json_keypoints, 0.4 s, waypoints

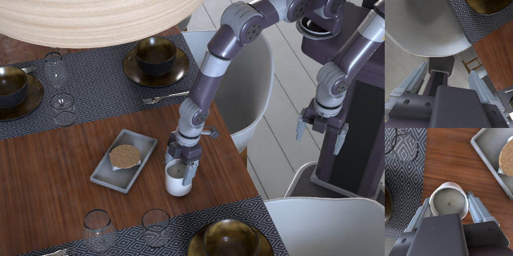R 538 -399 85, 22 -9 -97, -42 -91 -1, 77. L 412 -47 282, 0 0 -100, 0 -100 0, 94. Camera 1584 157 1530, -61 -30 -73, -46 89 2
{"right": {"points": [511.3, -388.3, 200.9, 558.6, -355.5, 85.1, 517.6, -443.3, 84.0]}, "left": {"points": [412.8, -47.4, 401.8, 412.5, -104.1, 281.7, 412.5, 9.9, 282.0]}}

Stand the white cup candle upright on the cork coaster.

{"right": {"points": [506.6, -450.2, 242.9, 555.2, -426.7, 126.4, 508.4, -504.7, 126.7]}, "left": {"points": [412.0, -47.0, 402.2, 411.7, -103.6, 282.0, 411.7, 10.4, 282.3]}}
